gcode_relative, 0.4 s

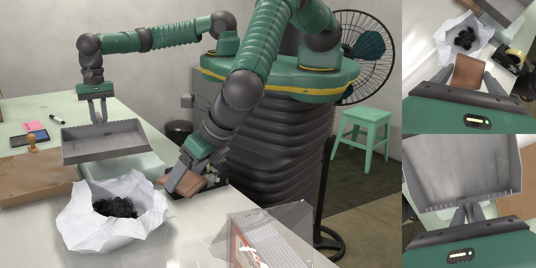R 553 -301 157, 3 9 -100, 91 -42 -1, 22. L 628 184 186, 8 -53 -84, -99 -13 0, 85. Base. Camera 1095 693 572, -66 -65 -38, -70 72 -1

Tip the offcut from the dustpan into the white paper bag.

T1 G91 G1 X13.6 Y17.3 Z11.1 A-7.9 B3.8 C-0.4 S0.0
T2 G91 G1 X0.3 Y0.3 Z-0.2 A0.0 B0.0 C0.0 S75.2
M100 (base) -0.1 -0.3 0.0
